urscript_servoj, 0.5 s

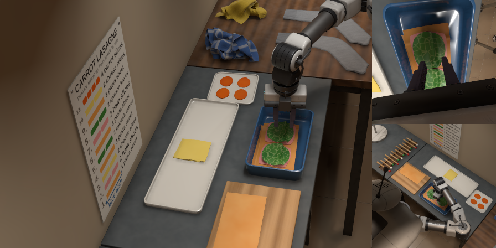R joints 66 91 -95 133 -94 86 -32, 596 -5 874, 2 -1 -100, -99 -15 -2, 31. Torso joints 644. Base. Camera 403 1284 1980, 27 -72 -64, -96 -28 -9
servoj([1.1597, 1.5887, -1.6624, 2.3172, -1.6430, 1.4961, -0.5617])
rq_move(182)
set_torso([0.644])
set_base([0.000, 0.000, 0.0000])

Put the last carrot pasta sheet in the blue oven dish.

servoj([0.9543, 1.6059, -1.6282, 2.2733, -1.6012, 1.5035, -0.7932])
